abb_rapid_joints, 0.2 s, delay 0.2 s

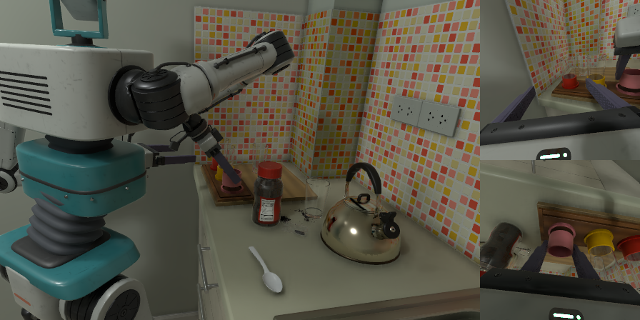R joints 111 21 -125 128 -109 90 -28, 411 -200 75, 42 -44 -80, 72 69 0, 59. L joints -6 26 -49 131 134 42 55, 436 26 99, 92 -36 -12, -36 -93 -1, 128. Torso joints 386. Base. Camera -403 -654 437, 84 45 -32, 48 -87 5
T_ROB_R: MoveAbsJ [110.9,21.0,-125.1,127.7,-109.3,89.5,-27.6], vmax, fine, tool0;
T_ROB_R: g_MoveTo 59.1;
T_ROB_L: MoveAbsJ [-5.9,25.9,-49.4,130.8,133.6,42.3,55.4], vmax, fine, tool0;
T_ROB_L: g_MoveTo 128.0;
Set_torso [385.9];
Set_base [0.0,0.0,0.0];

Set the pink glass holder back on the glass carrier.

T_ROB_R: MoveAbsJ [109.3,20.5,-126.1,127.1,-110.9,89.1,-26.6], vmax, fine, tool0;
T_ROB_R: g_MoveTo 53.0;
Set_base [-0.2,-0.1,0.0];
